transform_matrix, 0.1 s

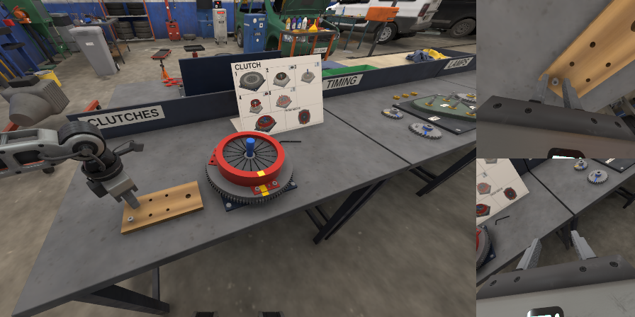R 344 -530 228, 76 -7 -64, -9 -100 0, 60. L 371 296 37, 0 0 -100, -63 -77 0, 28. Base. Head 0 44. Camera 122 0 439, 72 0 -70, 0 -100 0
right matrix: 0.640 -0.089 0.764 0.344 -0.056 -0.996 -0.069 -0.530 0.767 0.001 -0.642 0.228; gripper: 0.060
left matrix: 0.774 -0.633 -0.004 0.371 -0.633 -0.774 0.004 0.296 -0.005 -0.001 -1.000 0.037; gripper: 0.028
base: 0.000 0.000 0.000
head: 0.000 0.769

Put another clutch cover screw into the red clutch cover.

right matrix: 0.639 -0.089 0.764 0.343 -0.056 -0.996 -0.069 -0.530 0.767 0.001 -0.642 0.228
left matrix: 0.774 -0.633 -0.003 0.370 -0.633 -0.774 0.004 0.297 -0.004 -0.001 -1.000 0.033
head: 0.002 0.769
